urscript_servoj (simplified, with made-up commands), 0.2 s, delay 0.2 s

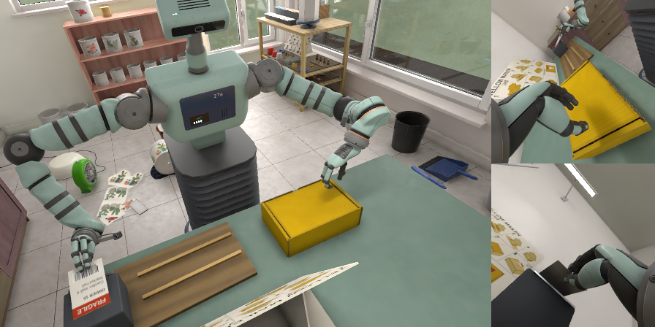R joints 25 93 -70 109 63 106 -53, 462 -447 891, 98 4 -18, 18 1 98, 0, tips 13 36 104, 17 45 105, 3 45 105. L joints 53 54 -16 99 127 -109 -4, 517 218 916, 0 0 -100, -16 99 0, 33, tips 13 -17 104, 18 -62 105, 4 -62 105. Torso joints 174. Base. Camera 1004 -216 1467, -75 27 -60, 41 91 -9
right: servoj([0.4350, 1.6215, -1.2250, 1.9055, 1.0954, 1.8526, -0.9197])
right: rq_move(255)
right: set_thumb([0.013, 0.036, 0.104])
right: set_index([0.017, 0.045, 0.105])
right: set_middle([0.003, 0.045, 0.105])
left: servoj([0.9193, 0.9457, -0.2751, 1.7206, 2.2203, -1.9016, -0.0781])
left: rq_move(151)
left: set_thumb([0.013, -0.017, 0.104])
left: set_index([0.018, -0.062, 0.105])
left: set_middle([0.004, -0.062, 0.105])
set_torso([0.174])
set_base([0.000, 0.000, 0.0000])

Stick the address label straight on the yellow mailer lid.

right: servoj([0.3973, 1.7619, -1.2061, 2.0424, 1.1018, 1.9012, -0.9410])
right: set_thumb([0.013, 0.045, 0.100])
right: set_index([0.017, 0.038, 0.102])
right: set_middle([0.003, 0.042, 0.103])
left: rq_move(150)
left: set_index([0.018, -0.061, 0.105])
set_base([0.000, 0.000, 0.0001])
